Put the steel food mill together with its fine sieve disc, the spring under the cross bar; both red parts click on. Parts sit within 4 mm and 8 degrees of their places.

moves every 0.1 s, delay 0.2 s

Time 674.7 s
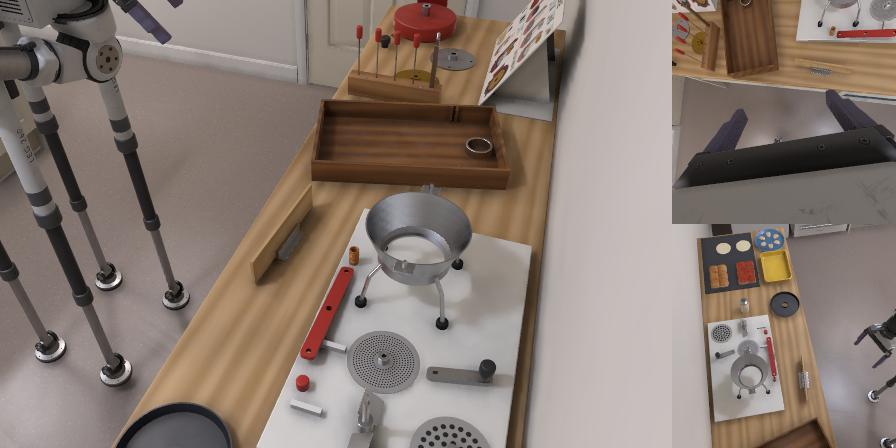C544 R433612493555583507500508400110e334618466

hold
B500499500
B502496500
B504492500
B506488500
B507484501
B509480501
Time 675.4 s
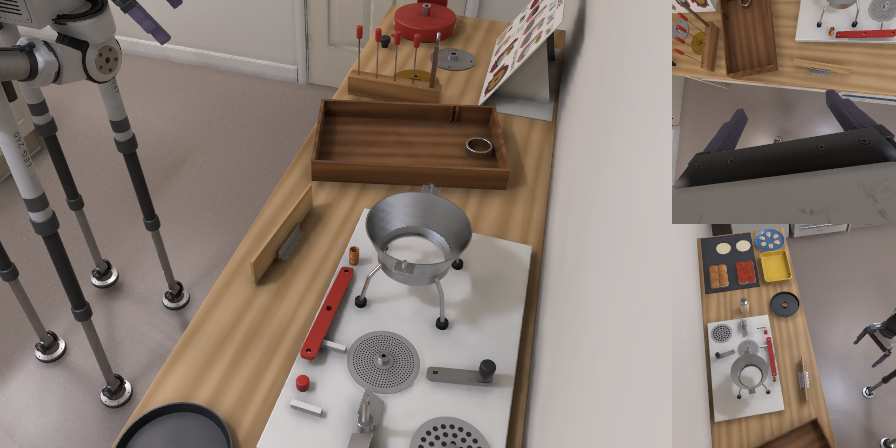C544 R433612491555583507500508400110e334618464

B511477501
B513474501
B514470501
B516467501
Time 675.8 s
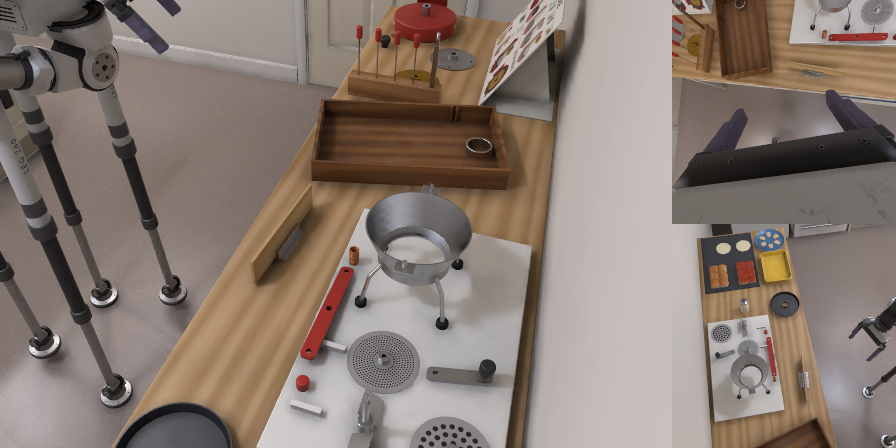C544 R434612481555583507500508400110e335618452

B517465501
B518462501
B519460501
B520458501
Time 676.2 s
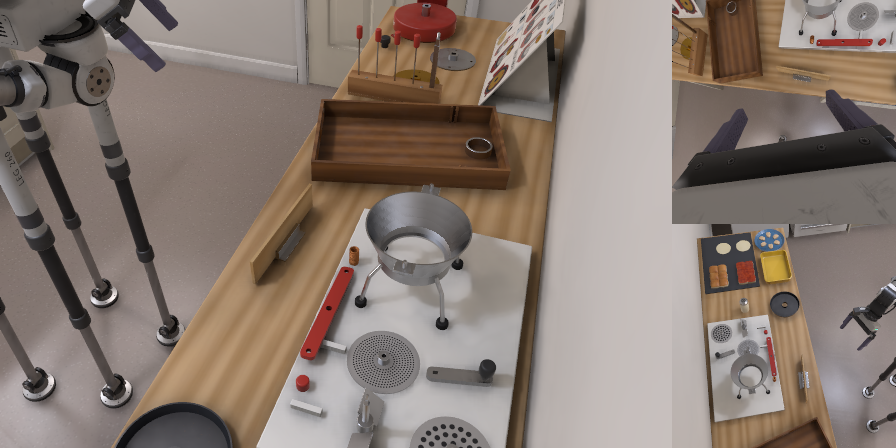C544 R436612466555583507501508400110e336618436

B520457501
B521456502
B522455502
B522455502
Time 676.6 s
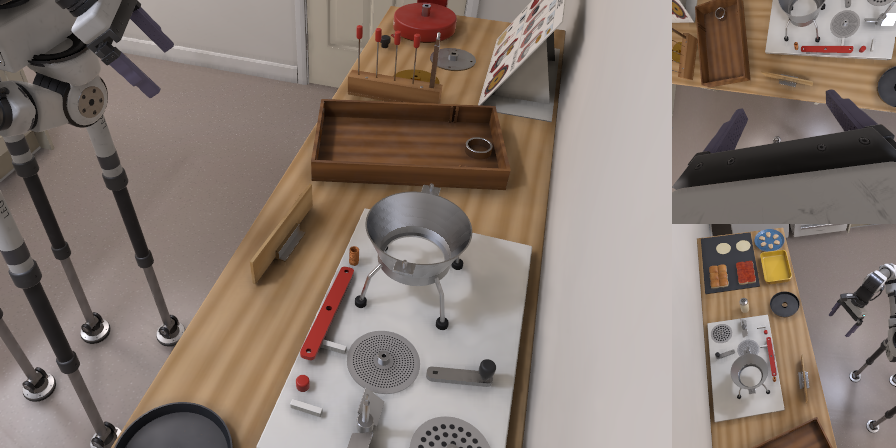C544 R437612446555583507501508400110e338618416

B521455501
B521455501
B521455501
B521456502
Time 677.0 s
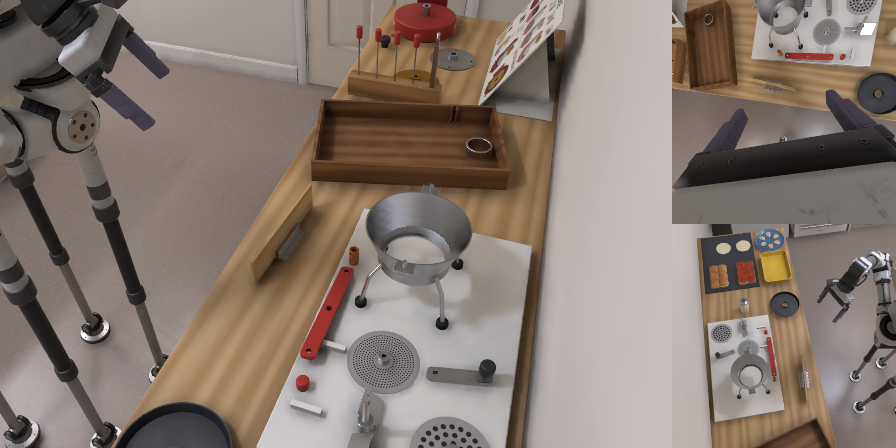C544 R439612428555583507501508400110e340618400

B520458501
B519460501
B518461501
B518463502
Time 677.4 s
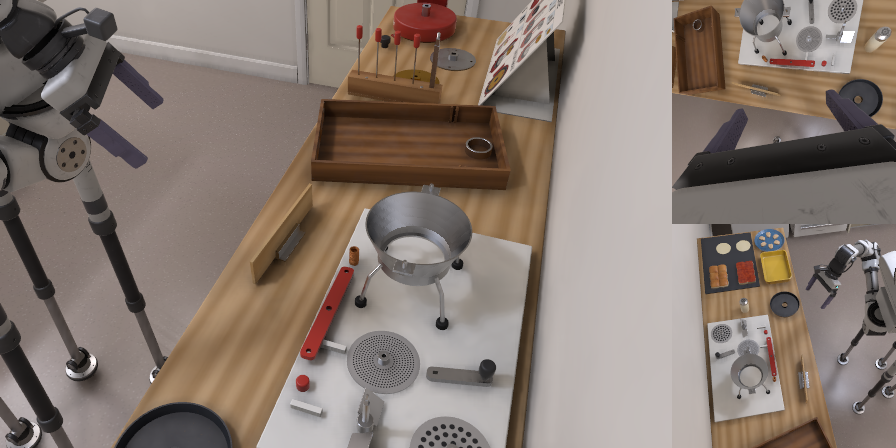C544 R441612408555583508502508400110e342618379

B516466501
B515470501
B513473501
B512476501
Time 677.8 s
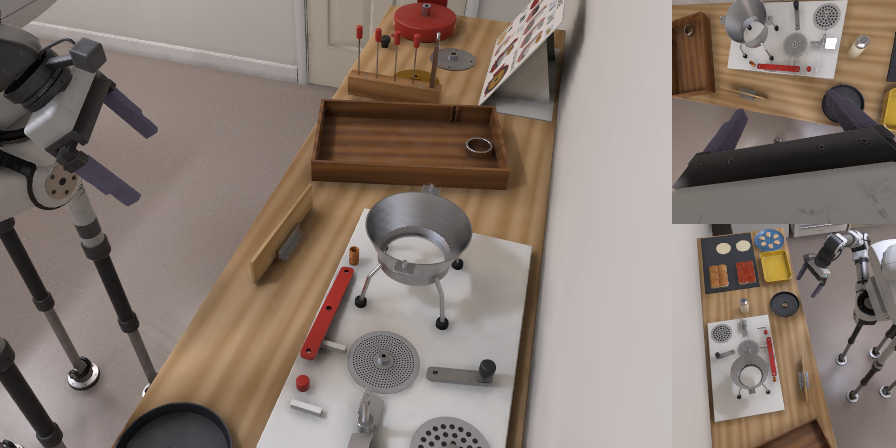C544 R443612389555583508502508400110e344618358

B510479500
B508483500
B506487501
B504491501
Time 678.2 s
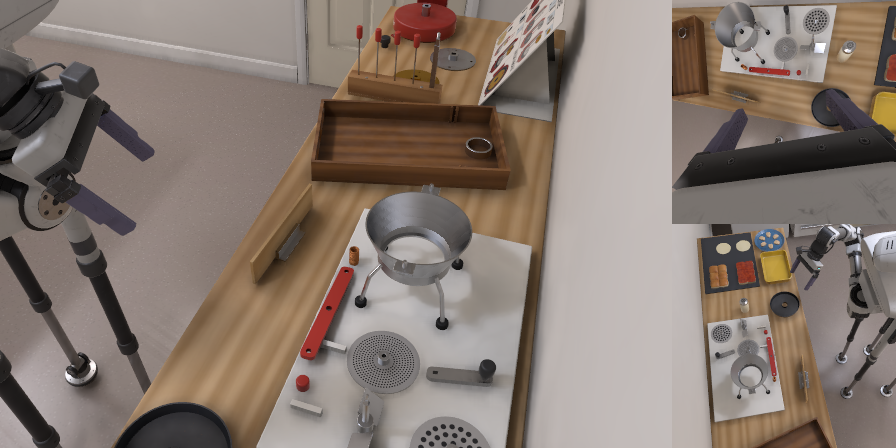C544 R444612379555583508502508400110e345618350

B502494500
hold
hold
hold
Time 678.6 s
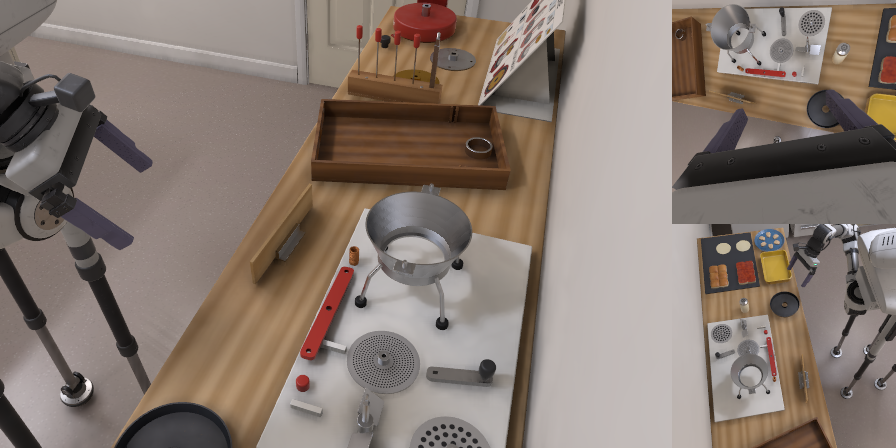C544 R445612375555583508503508400110e346618346

hold
hold
hold
R501500500
R505501498
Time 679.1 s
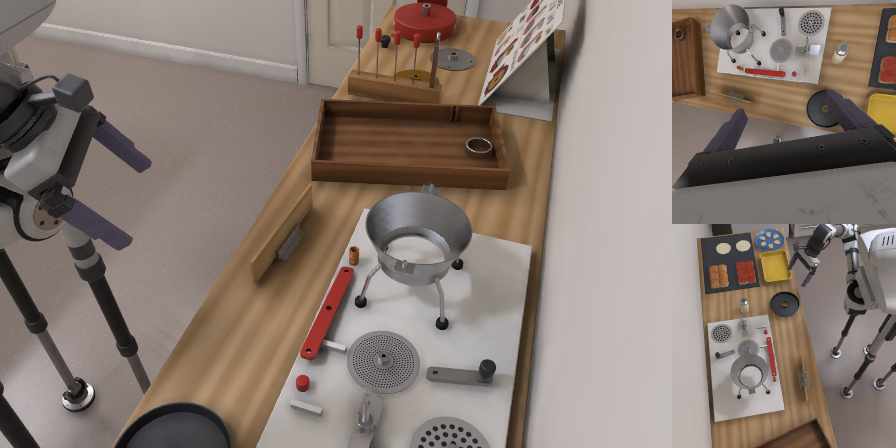C544 R445612375555583508502508400110e346618346

R511502495501499500500e512504493
R518503492502498500500e521506489
R525505489502497501500e528507487
R531508488501497502500e534507486
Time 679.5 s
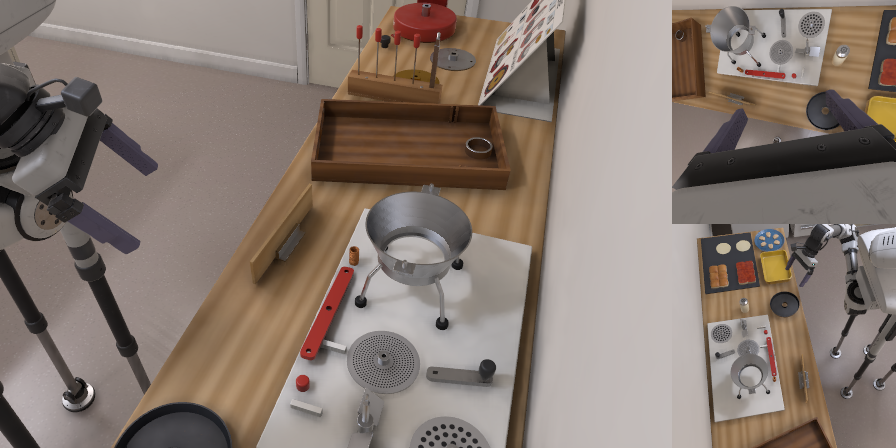C544 R448612374555583509504509400110e348619344

R538512489501497502500e541509486
R545516490501497503500e547512486
R550522492501497504500e552511489
R554527496500496505500e556512492
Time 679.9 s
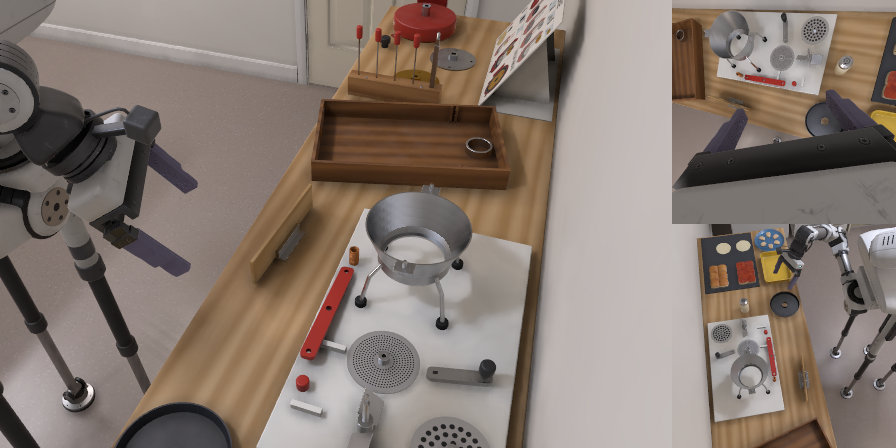C544 R462616369552584514508511401110e362622338

R556532501499496506500e560513496
R558537505498496507500e560515500
R557541510497496507500e560514505
R554543515496496508500e557514509
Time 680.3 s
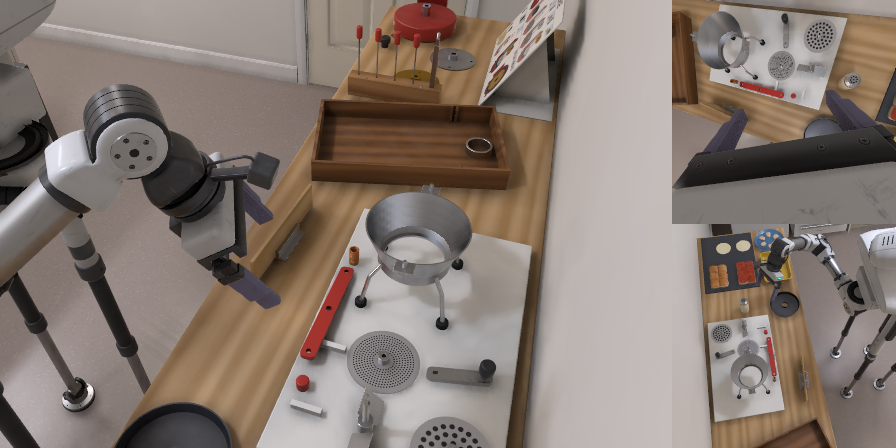C544 R485628367544588517513512402110e386627334

R549543519495496508500e555513513
R544542521494496507500e552514516
R538540521494496507500e544511517
R531536521494496506500e538510517
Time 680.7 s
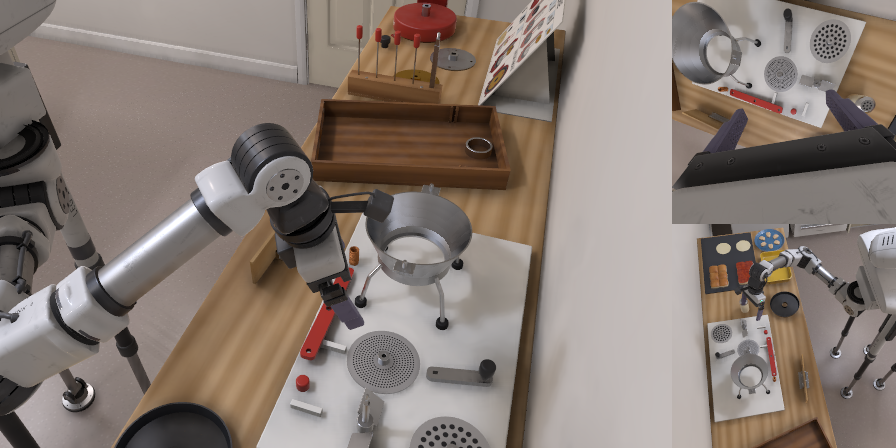C544 R507646374531594514518509402110e411633338

R525531519494497505500e531508516
R519525516495497504500e525507514
R513517511496498503500e516505510
R507509507e510504506
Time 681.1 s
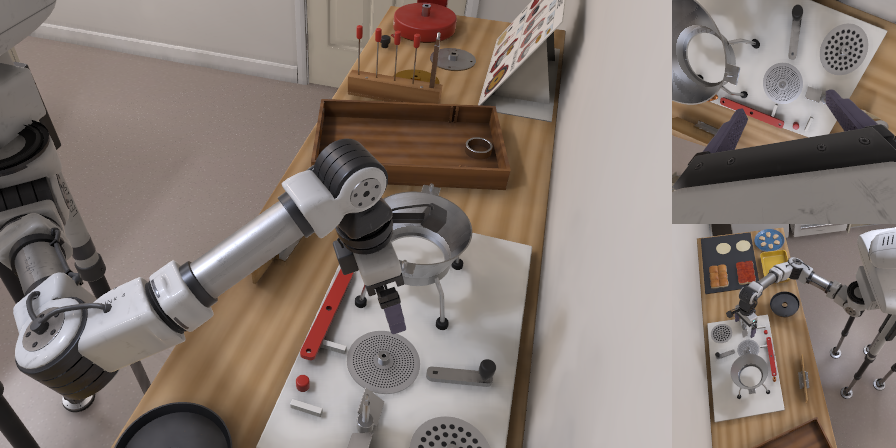C544 R519661382522597508523502403110e428637345

R502504503e504503502
hold
hold
hold
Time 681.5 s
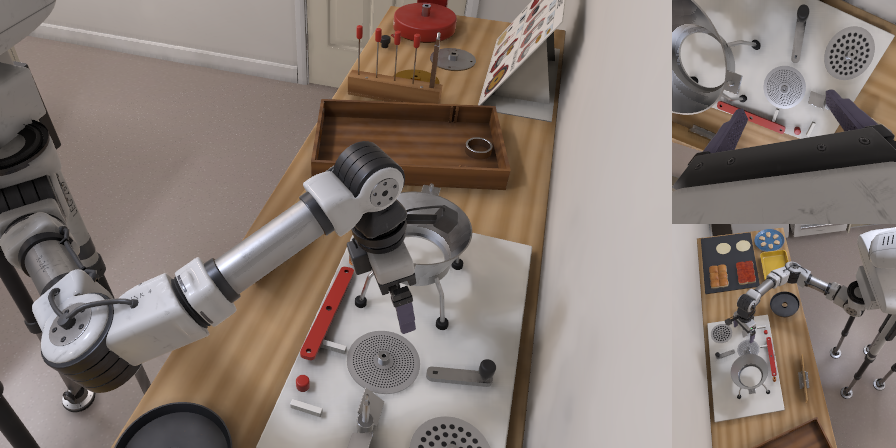C544 R522665385520598505524500403110e433639348

R499512499500499500460
R497526498499499500460
R496541498499500500460
R496550499
R498554502500500500460
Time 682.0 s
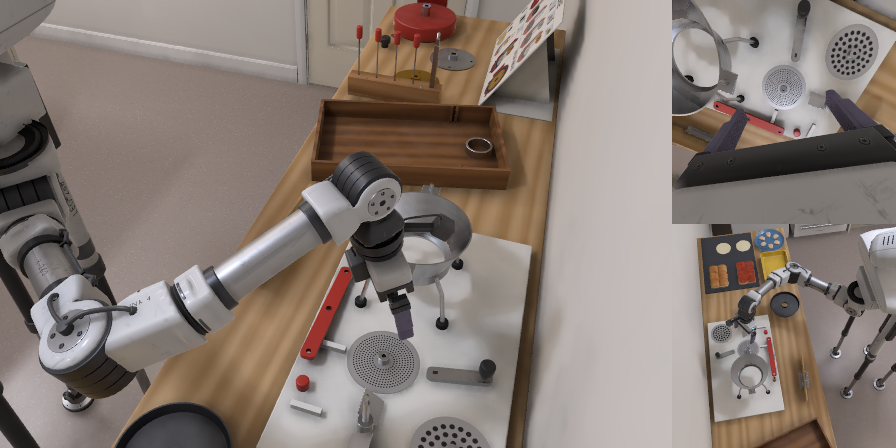C544 R521670384520598505525500403110e432642347

R502551506500500500461
R503541506
R502529504
R501515502
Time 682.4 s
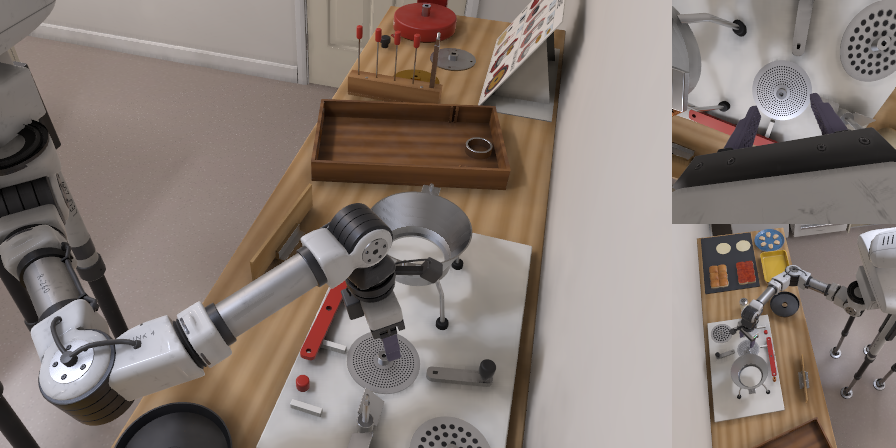C544 R521691385520598505525500403070e429653345

hold
hold
hold
hold
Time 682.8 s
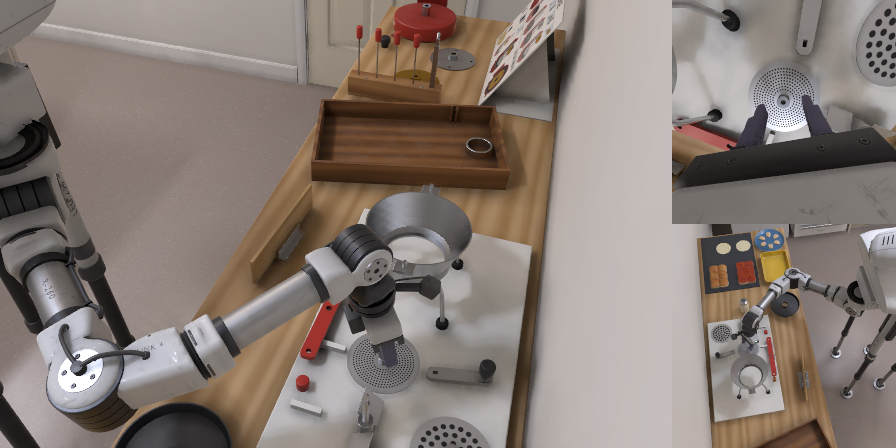C544 R521699387520598505525500403048e429657345

R500509500500500500490
R500518501
R500521501
R500518501
R500511501
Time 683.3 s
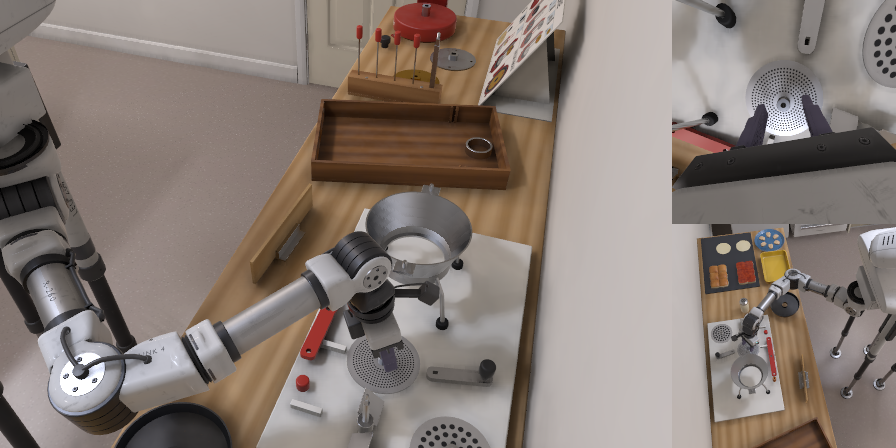C544 R521705387520598505525500403040e429660345

hold
hold
R500500500500500500462
hold
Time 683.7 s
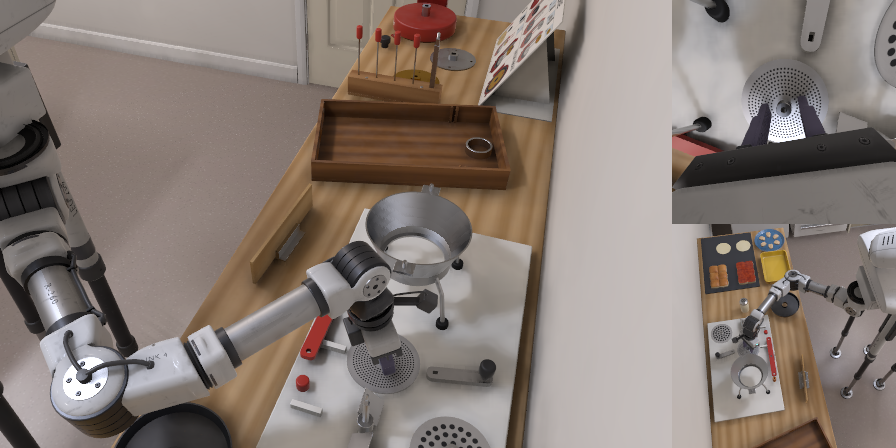C544 R521708387520598505525500403038e429661345

hold
hold
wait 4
R499488499
R498475499
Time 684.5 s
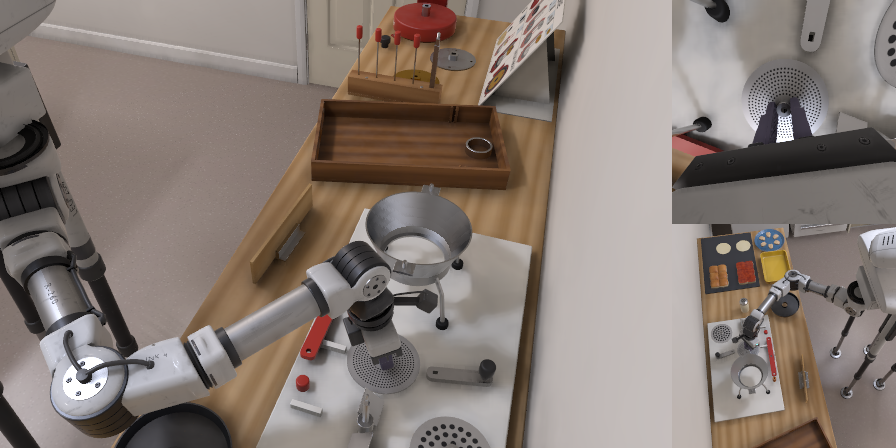C544 R521708387520598505525500403018e429661345

R496461497e500483498
R493453495e498480497
R492448493e497477497
R492446494
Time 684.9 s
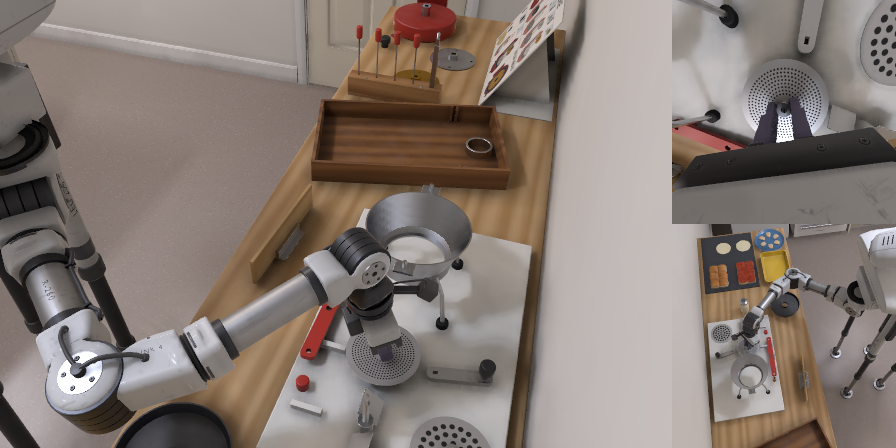C544 R521699387520598505525500403018e429657345

R494447498
R497449504
R503455515500499500500
R508463526
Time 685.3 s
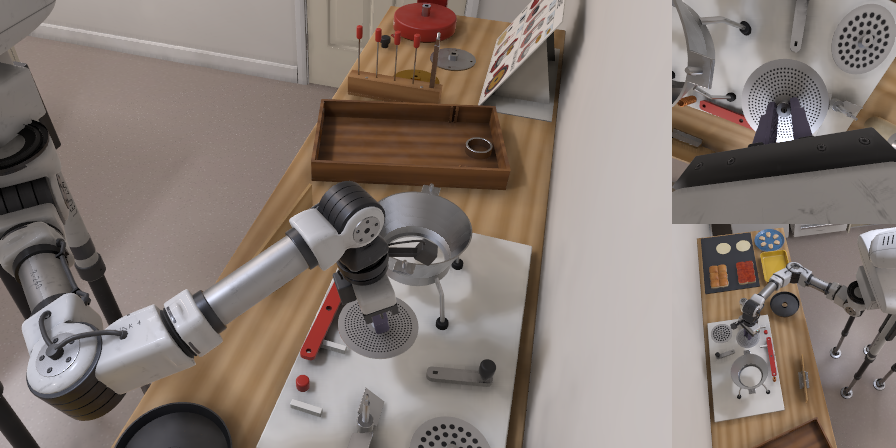C544 R517676384520598505525499403018e428646344

R515474537
R520482544
R522488548
R523491549
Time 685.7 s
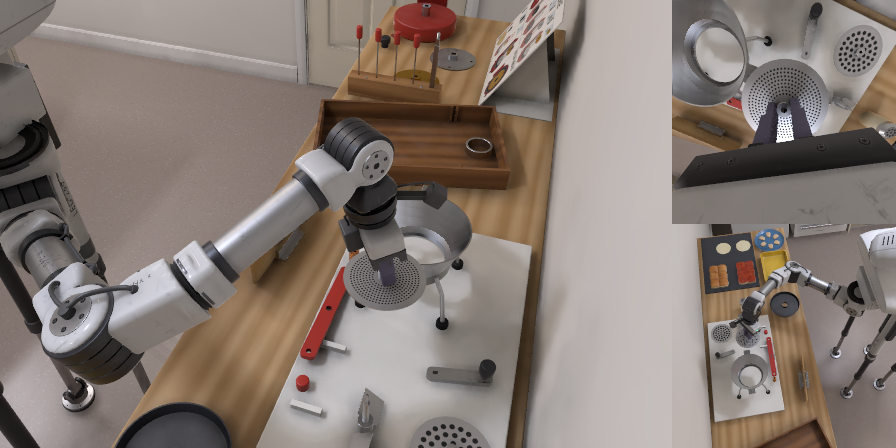C544 R521660394520598505525499403018e436636350

R523493549
R522496547e529497536
R519506541e523502530
R515516532e517506522
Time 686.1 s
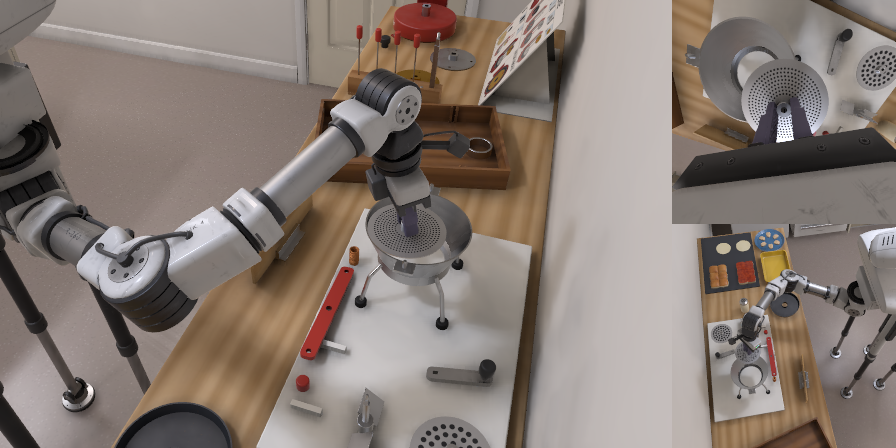C544 R532656417520598504525499403018e452630368

R509520519
R504518508
R501510502
hold
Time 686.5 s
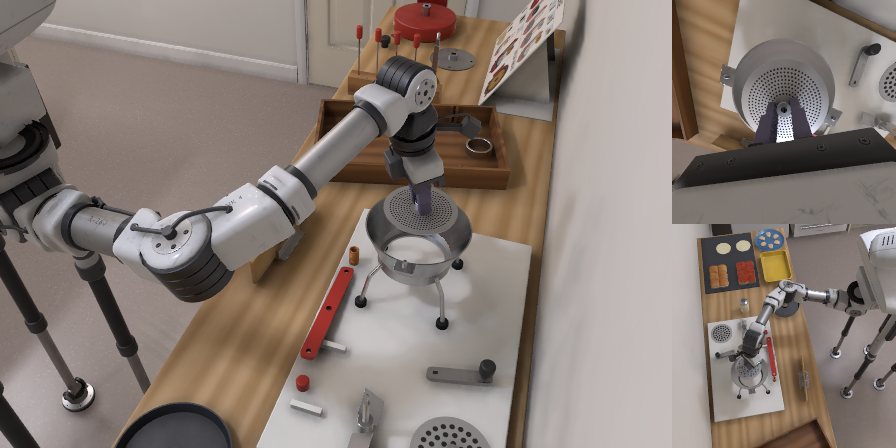C544 R537661428520598504525499403018e457632374

hold
hold
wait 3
R500510500
R500520500
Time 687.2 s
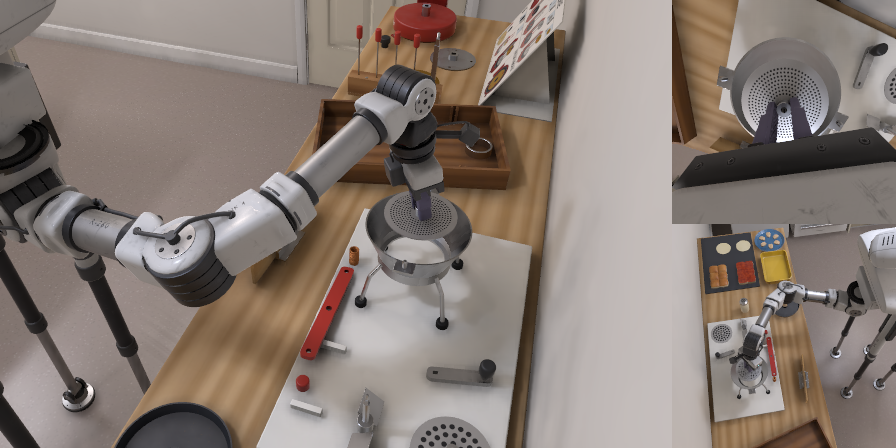C544 R537664429520598505525499403018e457633374

R500531500
R500535500
R500537499
R500533499
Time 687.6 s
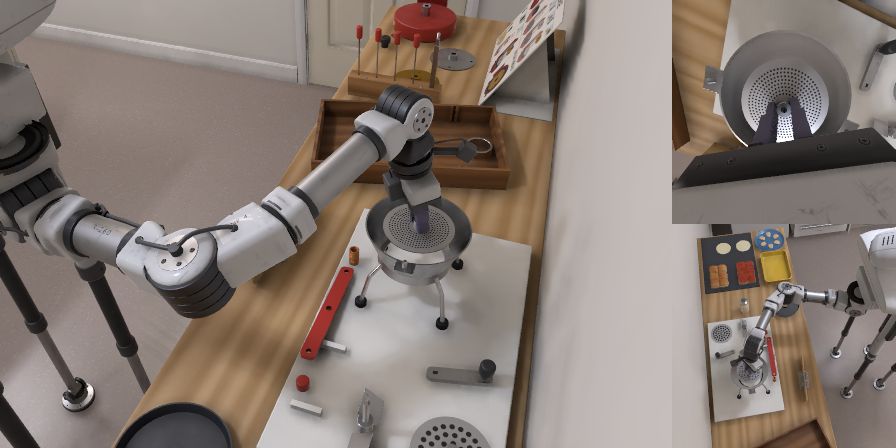C544 R537676429520598505526499403018e457639371

R500525500
R499517500
R500512500
R500509500
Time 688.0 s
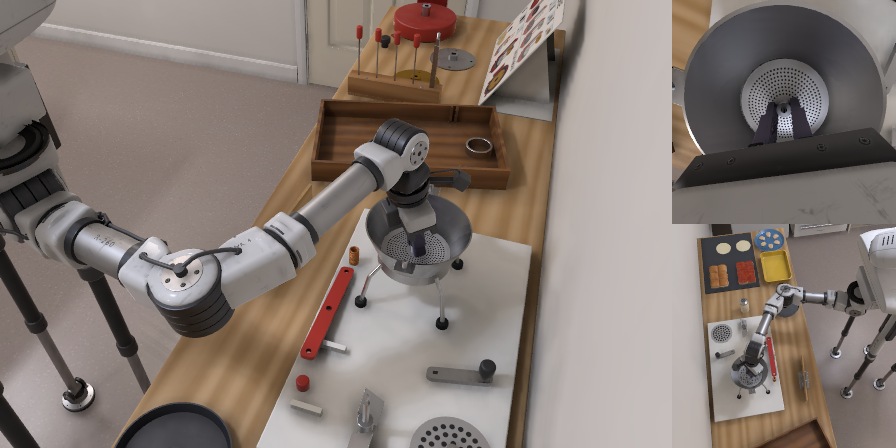C544 R537686429520598505526499403019e456644370

R500505500
hold
hold
hold
R500500500500500500519
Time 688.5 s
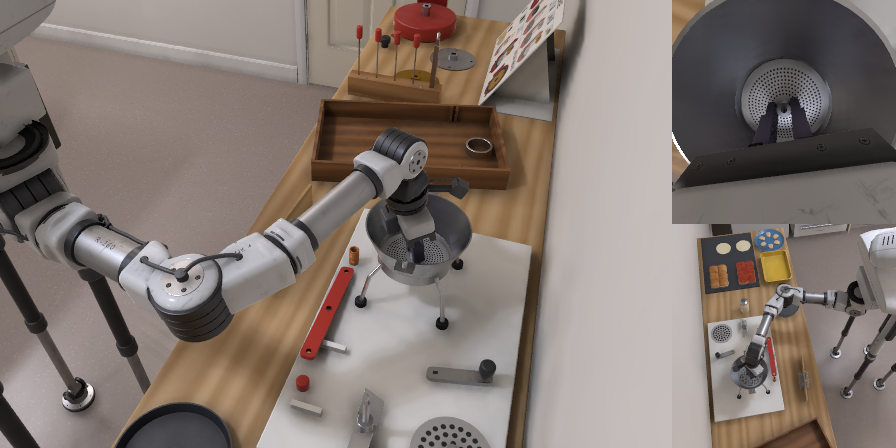C544 R537689429520598505525499403018e456646370

hold
hold
hold
hold
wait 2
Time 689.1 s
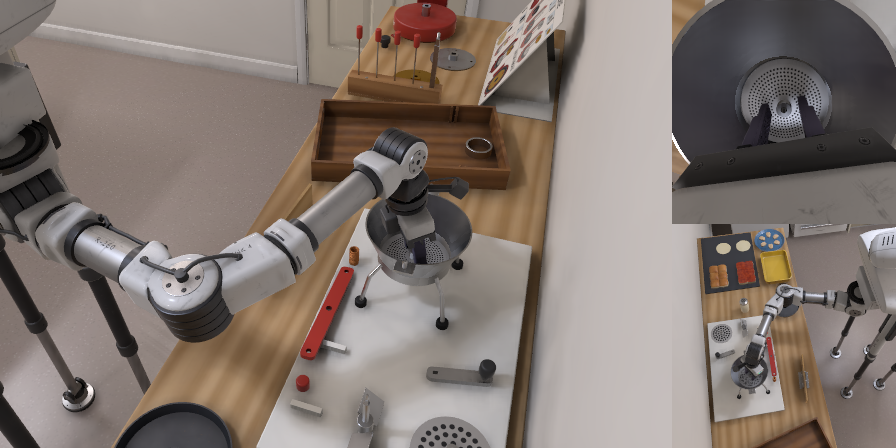C544 R537689429520598505525499403037e456646370

hold
R500489500
R500475499500500500537
R498461496500501498500
R496454491500502496500
R492454480500505493500e485484483
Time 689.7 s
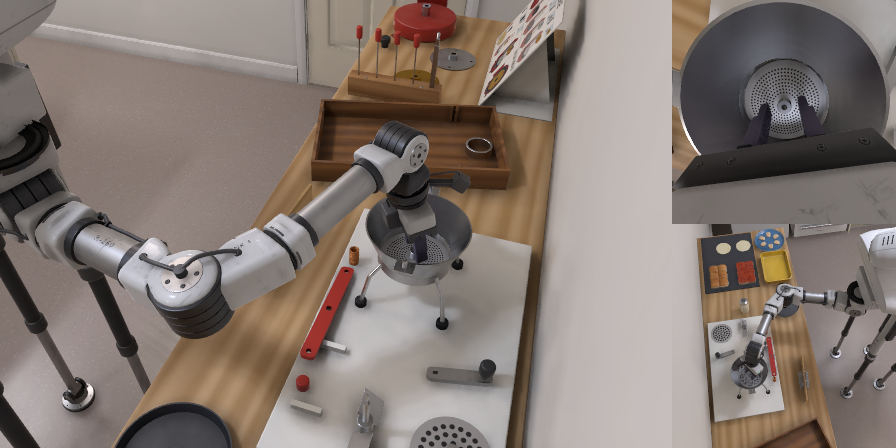C544 R537685428520598505525500403037e456644370

R488460468500507489500e475490471
R484473459500508486500e464494461
R480485454500509486500e457502457
R477499452501509486500
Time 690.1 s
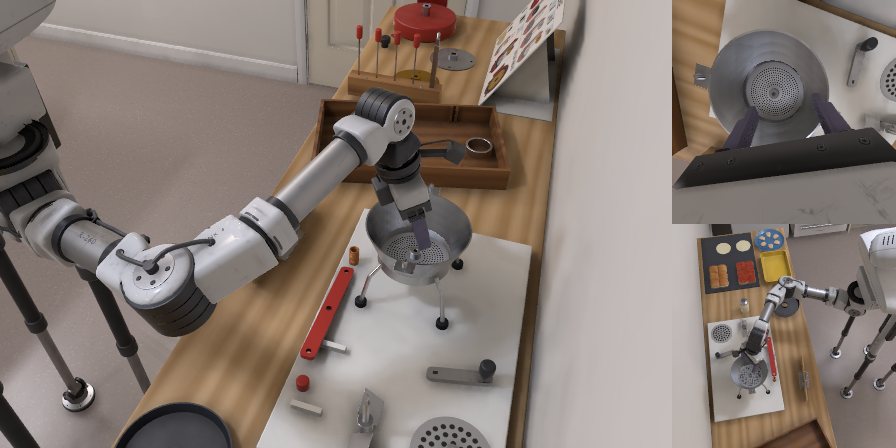C544 R534666420531595503519497402074e450637363

R477508452501508487500
R476512453500508487500
R476512453500508487500
R478515452500508487500
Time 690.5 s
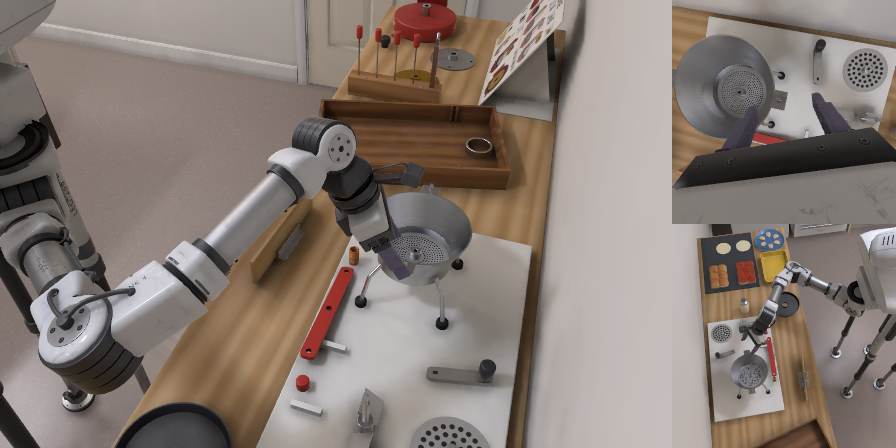C544 R524664401550586499506495400074e430641346

R480518451500508487500
R483522452500508487500
R486525453500508487500
R490526455500508487500
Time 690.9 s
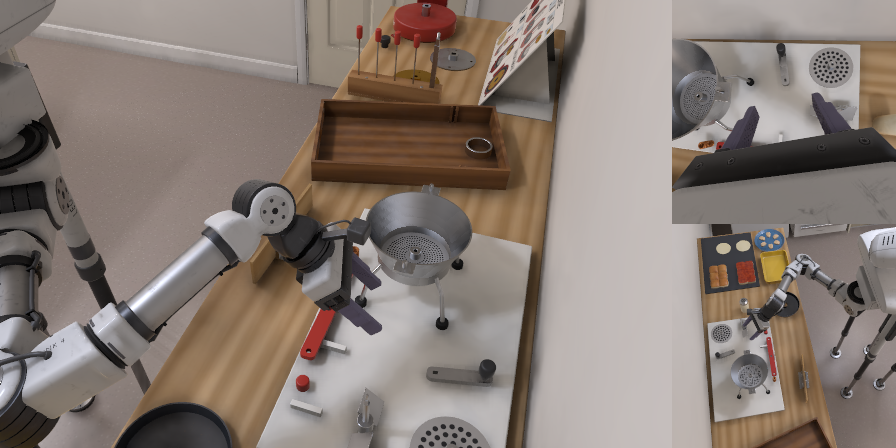C544 R515670381566575492493495400074e406652335

R492526458500507488500
R494522467500506491500
R495515477500504494500
R497508488500502497500
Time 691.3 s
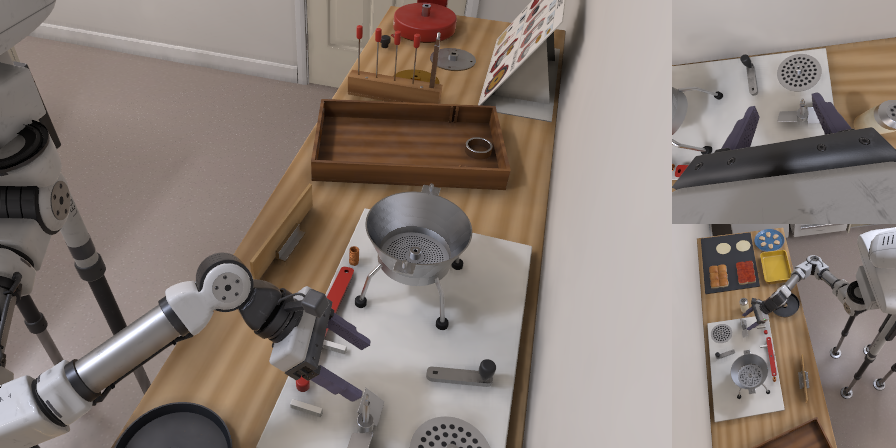C544 R510680362578561484481498402074e386669334

R499503496500501499500
hold
hold
hold
